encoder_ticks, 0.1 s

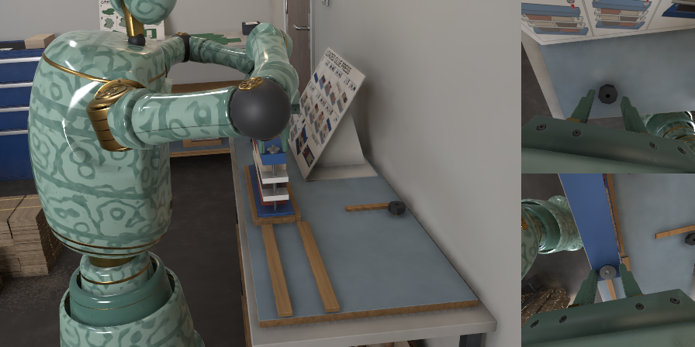R joints 117 43 -82 128 148 -121 38, 403 -155 186, 0 -1 -100, 100 -2 0, 38. L joints 104 79 -95 128 118 -103 62, 411 341 59, 0 0 -100, -34 -94 0, 47. Torso joints 198. Base. Camera 279 -1198 572, 8 92 -39, 99 -11 -5
3378,2543,1112,3499,3729,675,2484,38,3233,2943,968,3507,3394,876,2755,47,198,0,0,2048

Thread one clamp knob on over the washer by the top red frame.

3378,2543,1112,3499,3728,675,2484,38,3205,2941,960,3504,3352,909,2742,47,198,0,0,2048
